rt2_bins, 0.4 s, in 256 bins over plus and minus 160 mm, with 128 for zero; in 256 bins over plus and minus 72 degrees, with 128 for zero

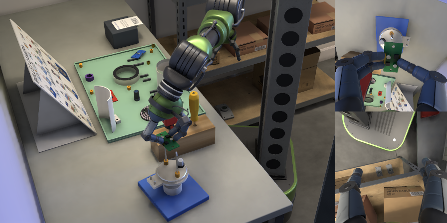R 115 -245 656, 6 15 -99, 91 40 12, 126, tips 0 -75 146, 12 74 147, -12 74 147. L 251 760 1053, 0 1 -100, 78 63 1, 24, tips 0 20 128, 12 -20 131, -12 -20 131. Base. Camera 106 1667 1902, 12 -77 -63, -99 -12 -4

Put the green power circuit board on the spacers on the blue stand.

0 128 128 128 128 128 128 0 128 128 128 128 128 128 128 128 128 121 134 120 129 126 129 237 128 128 128 128 128 128 128 128 128 128 128 128
